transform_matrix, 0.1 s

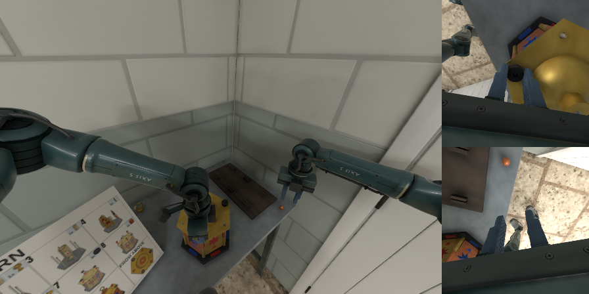R 479 -283 162, 0 0 -100, -48 -88 0, 31. L 373 36 156, 0 0 -100, 100 2 0, 23. Base. Camera 119 -6 619, 85 -6 -53, -7 -100 0
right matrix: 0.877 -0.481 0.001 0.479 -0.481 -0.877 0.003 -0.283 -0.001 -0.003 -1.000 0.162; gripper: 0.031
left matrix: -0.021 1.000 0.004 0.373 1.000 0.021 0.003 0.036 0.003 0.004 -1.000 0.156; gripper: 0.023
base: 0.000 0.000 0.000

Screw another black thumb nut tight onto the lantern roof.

right matrix: 0.877 -0.481 0.001 0.479 -0.481 -0.877 0.003 -0.283 -0.001 -0.003 -1.000 0.163
left matrix: 0.478 0.878 0.002 0.373 0.878 -0.478 0.006 0.037 0.006 -0.001 -1.000 0.156; gripper: 0.016
